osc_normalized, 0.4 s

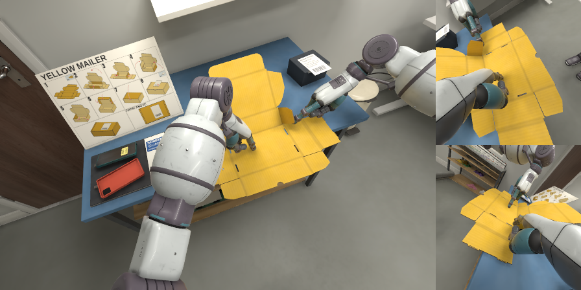R 755 -236 802, 2 9 -100, 13 99 9, 0, tips 36 102 107, 32 158 136, 8 54 93. L 727 129 827, -7 44 -89, -13 88 45, 0, tips 37 -102 108, 31 -162 136, 8 -54 93. Base. Camera 377 206 1426, 55 -8 -83, -33 -94 -12

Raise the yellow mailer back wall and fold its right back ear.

[0.072, 0.298, -0.057, 0.000, 0.000, 0.000, 1.00, 0.000, 0.000, 0.000, 0.000, 0.000, 0.000, 0.000, 0.000, 0.000, 0.000, 0.000, 0.000, 0.000, 0.000, 0.000, 1.00, 0.000, 0.000, 0.000, 0.000, 0.000, 0.000, 0.000, 0.000, 0.000, 0.000, 0.000, 0.000]
